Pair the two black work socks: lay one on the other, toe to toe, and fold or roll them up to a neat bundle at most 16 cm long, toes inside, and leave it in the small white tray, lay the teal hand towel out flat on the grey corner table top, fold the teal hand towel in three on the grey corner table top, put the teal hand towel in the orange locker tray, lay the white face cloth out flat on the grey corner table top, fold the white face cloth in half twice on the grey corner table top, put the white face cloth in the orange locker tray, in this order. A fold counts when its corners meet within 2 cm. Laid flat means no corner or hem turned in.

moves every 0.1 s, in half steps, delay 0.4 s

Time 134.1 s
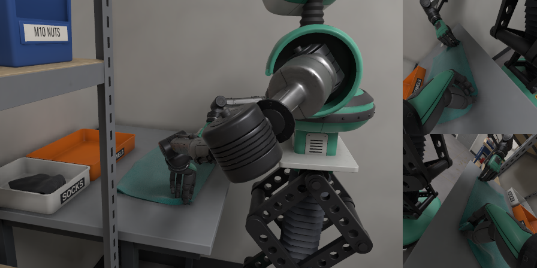C517 R516613541499600496467496406006t515537625i521558627m504559626r488552622l472550610e601557588 L496615463499600501481501402007t515462625i521440625m504440626r487452622l472449609e516539365

Rt506539478i498474489m501489495
Rt506538479
hold
Rr500499500
R498502502 L496504498
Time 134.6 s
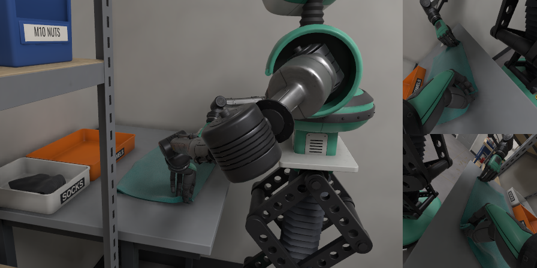C517 R516614541499600496468496405001t513540625i518556626m504557625r487550622l472551610e601557588 L496615464499600501481501402001t515457624i521440625m504441625r488446622l472444609e516539366

R484484503502504502500 L484484499498494502500e496488500
R466462504504510504500 L470460503500486504500e496478496
R456446504504512504500 L460442506502482506500
R454442506504512504500 L460438506502482506500
R454440506504512506500 L460438506502484506500
R452440506504512506500 L458438508502482506500
